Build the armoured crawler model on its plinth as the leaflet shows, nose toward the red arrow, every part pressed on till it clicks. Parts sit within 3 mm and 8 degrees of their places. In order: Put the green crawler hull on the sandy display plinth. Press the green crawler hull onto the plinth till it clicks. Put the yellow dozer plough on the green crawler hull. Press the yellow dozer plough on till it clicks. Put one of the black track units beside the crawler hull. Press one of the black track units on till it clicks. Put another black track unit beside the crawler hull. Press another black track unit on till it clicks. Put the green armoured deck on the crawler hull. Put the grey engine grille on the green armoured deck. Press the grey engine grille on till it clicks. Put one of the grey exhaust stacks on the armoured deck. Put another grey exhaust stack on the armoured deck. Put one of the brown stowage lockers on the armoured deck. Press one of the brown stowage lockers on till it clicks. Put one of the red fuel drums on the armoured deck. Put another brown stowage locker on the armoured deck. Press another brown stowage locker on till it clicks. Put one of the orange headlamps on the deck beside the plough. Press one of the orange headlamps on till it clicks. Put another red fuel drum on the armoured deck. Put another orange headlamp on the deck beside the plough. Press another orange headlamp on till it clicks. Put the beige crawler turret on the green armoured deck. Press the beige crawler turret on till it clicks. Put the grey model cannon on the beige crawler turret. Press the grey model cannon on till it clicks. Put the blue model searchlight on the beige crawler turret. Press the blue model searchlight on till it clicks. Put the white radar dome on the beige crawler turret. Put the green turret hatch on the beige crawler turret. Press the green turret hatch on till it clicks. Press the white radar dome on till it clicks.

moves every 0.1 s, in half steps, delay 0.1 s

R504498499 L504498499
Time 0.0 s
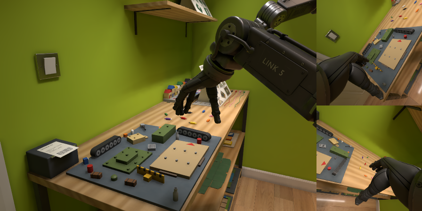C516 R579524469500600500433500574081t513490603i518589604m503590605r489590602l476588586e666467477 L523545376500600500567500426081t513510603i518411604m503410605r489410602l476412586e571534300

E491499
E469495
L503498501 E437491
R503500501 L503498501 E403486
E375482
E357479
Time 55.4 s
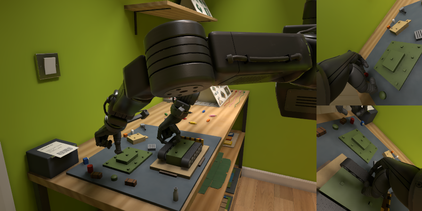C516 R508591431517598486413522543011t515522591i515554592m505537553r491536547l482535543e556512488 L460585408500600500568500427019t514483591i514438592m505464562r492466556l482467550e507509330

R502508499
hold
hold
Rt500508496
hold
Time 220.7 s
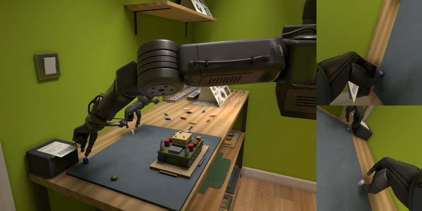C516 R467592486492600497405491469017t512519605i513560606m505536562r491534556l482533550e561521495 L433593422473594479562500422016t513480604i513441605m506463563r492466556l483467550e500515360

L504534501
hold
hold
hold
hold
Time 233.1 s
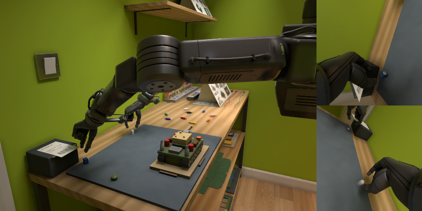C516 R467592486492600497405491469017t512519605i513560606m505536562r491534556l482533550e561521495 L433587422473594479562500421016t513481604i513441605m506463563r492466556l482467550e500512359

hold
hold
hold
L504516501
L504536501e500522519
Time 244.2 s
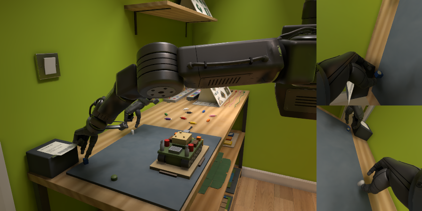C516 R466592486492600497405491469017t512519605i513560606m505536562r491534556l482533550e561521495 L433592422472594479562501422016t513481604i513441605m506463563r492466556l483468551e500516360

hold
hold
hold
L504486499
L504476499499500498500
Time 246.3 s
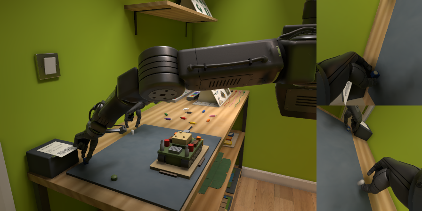C516 R467592486492600497405491469017t512519605i513560606m505536562r491534556l482533550e561521495 L433597422473594479562500421016t513481604i513441605m506463563r492466556l482467550e500518362

L503510497l501501500
hold
L503510497
hold
L503502497
L504488499500500500500
L504472499
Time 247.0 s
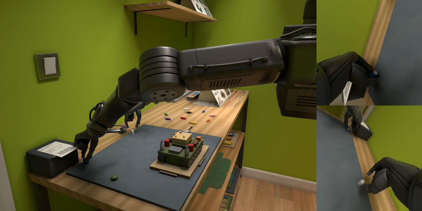C516 R467592486492600497405491469017t512519605i513560606m505536562r491534556l482533550e560522495 L433597422473594479562500421016t513481604i513441605m506463563r492466556l482467550e500518362

L504458501
L506458500
L506470500
hold
hold
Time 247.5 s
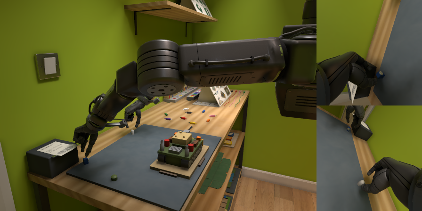C516 R467592486492600497405491469017t512519605i513560606m505536562r491534556l482533550e561521495 L433591422472594479562500421016t513481604i513441605m506463563r492466556l483468550e500515360

L502498499
hold
L504496499
L504486499
L504476499
L503468497
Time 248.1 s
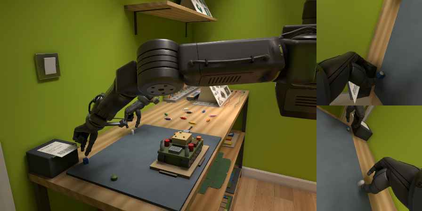C516 R467592486492600497405491469017t512519605i513560606m505536562r491534556l482533550e561521495 L433591422472594479562500421016t513481604i513441605m506463563r492466556l483468550e500514360

L505466496499500498500
L505474496
hold
hold
hold
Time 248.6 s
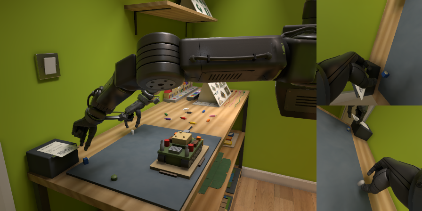C516 R467592486492600497405491469017t512519605i513560606m505536562r491534556l482533550e561521495 L433585422473594479562500421016t513481604i513441605m506463563r492466556l483468550e500511358

hold
L503516501e500508515
L503536501501498502500e500520521
L503556501e500534527
L504564501
L504558501500500500500
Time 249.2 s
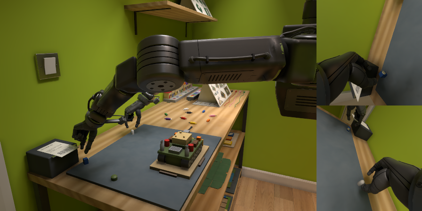C516 R467592486492600497405491469017t512519605i513560606m505536562r491534556l482533550e561521495 L433590422473594479562500422016t513481604i513441605m506463563r492466556l483468550e500513360

L504544499
L503526497
hold
hold
Ll500499501
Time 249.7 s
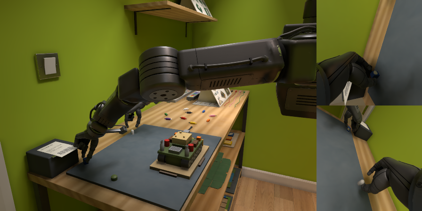C516 R467592486492600497405491469017t512519605i513560606m505536562r491534556l482533550e561521495 L433597422472594479562500422016t513481604i513441605m506463563r492466556l482468550e500518362

hold
hold
L504496499
L504480499499500498500l501500501
L502466499
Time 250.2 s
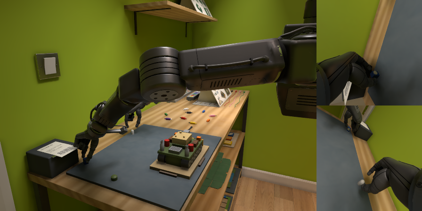C516 R467592486492600497405491469017t512519605i513560606m505536562r491534556l482533550e560522495 L433597422472594478562501422016t513481604i513441605m506463563r492466556l481467550e500519362

L503456501500500500500
L506462500
hold
hold
hold
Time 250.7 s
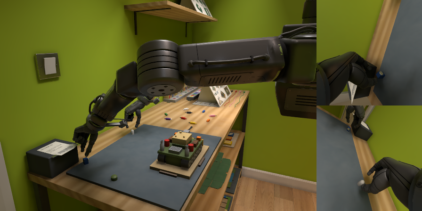C516 R467592486492600497405491469017t512519605i513560606m505536562r491534556l482533550e561521495 L433591422472594478562500422016t513481604i513441605m506463563r492466556l482467551e500515360

hold
L504488499
L506476498
L505466496
Re496506495 L503464497501502497500e499478498
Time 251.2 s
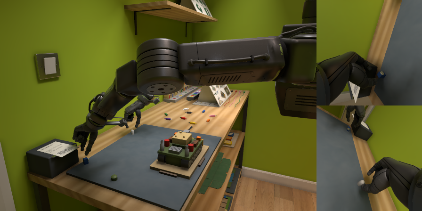C516 R467592486492600497405491469017t512519605i513560606m505536562r491534556l482533550e561521495 L433590422473594478562500422016t513481604i513441605m506463563r492466556l482467551e500514360

L503474497
hold
L504492499500500500500
hold
hold
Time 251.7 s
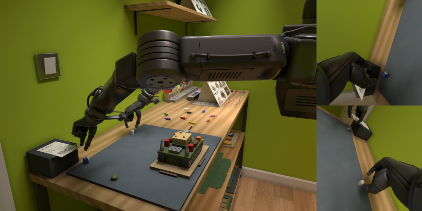C516 R467592486492600497405491469017t512519605i513560606m505536562r491534556l482533550e560521495 L433585422473594479562500421016t513481604i513441605m506463563r492466556l482467551e500511358

hold
L503516501
L503536501500498500500
L503556501
L504566501
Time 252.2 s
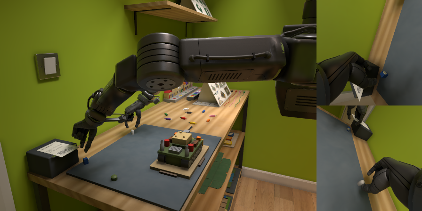C516 R467592486492600497405491469017t512519605i513560606m505536562r491534556l482533550e560521495 L433588422473594479562500422016t513481604i513441605m506463563r492466556l482467551e500512359

L504558501
L504544501
L503526497
L503514497
hold
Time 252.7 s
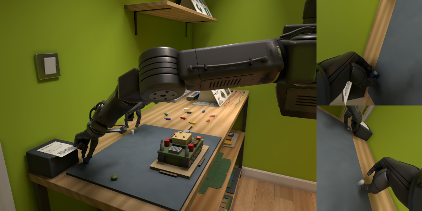C516 R467592486492600497405491469017t512519605i513560606m505536562r491534556l482533550e560521495 L433597422473594479562500422016t513481604i513441605m506463563r492466556l482467550e500518362

Ll501500500
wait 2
L503496497500500500500
L504480499
L504466499
L504454501e498470494
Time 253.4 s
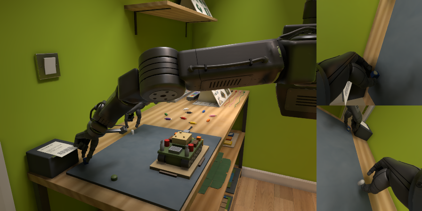C516 R467593486492600497405491469017t512519605i513560606m505536562r491534556l482533550e560522495 L433597422472594478562500422016t513481604i513441605m506463563r492466556l482467550e500518362

L506464500
L506478500
hold
hold
hold
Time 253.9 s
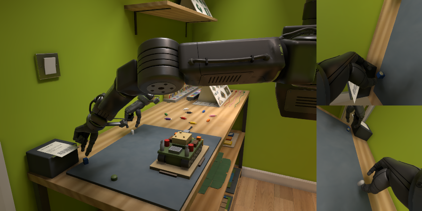C516 R467592486492600497405491469017t512519605i513560606m505536562r491534556l482533550e560521495 L433591422472594479562500422016t513481604i513441605m506463563r492466556l482467550e500514360

hold
L506498498495500506500
L506498500489500512500e502508506
L506502500482500522500
L507504502476500531500
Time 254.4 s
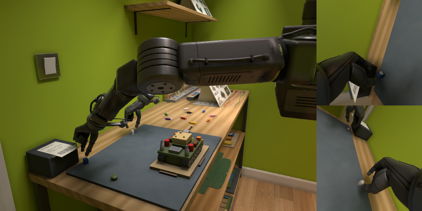C516 R467592486492600497405491469017t512519605i513560606m505536562r491534556l482533550e560521495 L433591422470593477562500422016t513481604i513441605m506463563r492466556l482467550e500514360

L507510502476500531500
L507514502481500525500
L504512501488500516500
hold
hold
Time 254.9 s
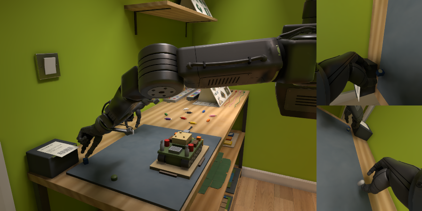C516 R467592486492600497405491469017t512519605i513560606m505536562r491534556l482533550e560521495 L433593422455582464562500422016t513481604i513441605m506463563r492466556l482467550e500517363

hold
hold
L503512501
L503524501
L502530499
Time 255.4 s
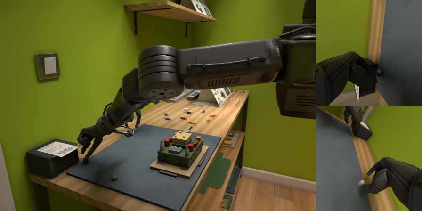C516 R467592486492600497405491469017t512519605i513560606m505536562r491534556l482533550e560521495 L433594422454581464562500422016t513481604i513441605m506463563r492466556l482467550e500518364

L502526499
L504518499
hold
hold
hold
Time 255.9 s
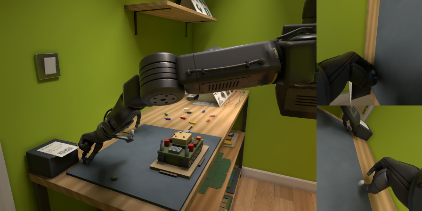C516 R467592486492600497405491469017t512519605i513560606m505536562r491534556l482533550e560521495 L433599422454581464562500422016t513481604i513441605m506463563r492466556l482467550e501521365

Lt500497500i500503500
Lt500495500i500505500
Lt500495500i500505500
Lt500495500i500505500
Lt500496500i500505500
Lt500496500i500505500
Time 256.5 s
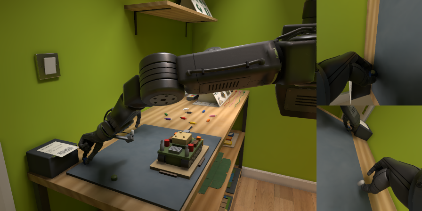C516 R467592486492600497405491469017t512519605i513560606m505536562r491534556l482533550e560521495 L433599422454581464562500422007t513475605i513447606m506463563r492466556l482467550e501521365

Lt500495500i501506500
Lt500497499i501504499m500500499
Lt501491497i502509496m500500498r500500498l500500499
Lt501486495i502514494m500500497l500500498
L504498499t501485494i502514494r500500497
